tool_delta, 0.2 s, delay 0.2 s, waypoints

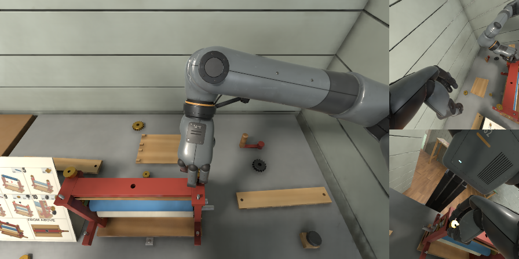R 14 393 200, -1 100 -1, -18 -1 -98, 15, tips 17 32 123, 25 62 124, 6 65 125, -14 43 56. L -351 96 244, 1 100 1, -57 1 -82, 37, tips 16 -20 123, 26 -73 125, 6 -74 124, -13 -40 67. Base. Head 0 50. Camera 681, 0 77 64, 100 0 0

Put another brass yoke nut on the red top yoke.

R501501503501501539486t501519493i500494499m500486494r500499500 L500500500500500500501t500500500i500500500m500499500r500500500 B500500500 E501499
